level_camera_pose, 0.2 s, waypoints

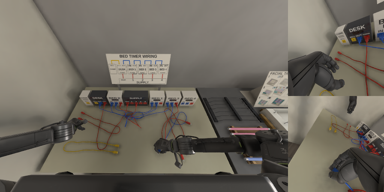R 93 666 116, -6 99 -13, -90 0 43, 9, tips 14 28 104, 18 50 105, 3 50 105, -10 48 102, -23 45 92. L -379 572 232, 10 99 10, 71 0 -71, 28, tips 13 -19 104, 17 -60 105, 3 -59 105, -11 -60 102, -23 -62 91. Base. Head 0 50. Camera 705, 0 77 64, 100 0 0
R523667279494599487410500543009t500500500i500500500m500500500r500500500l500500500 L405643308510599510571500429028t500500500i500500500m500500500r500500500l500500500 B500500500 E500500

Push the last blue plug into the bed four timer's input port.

R520669279493599488412500547000t501519493i499490496m501494497r500499499l500501500 L405643308510599510571500429027m500500499
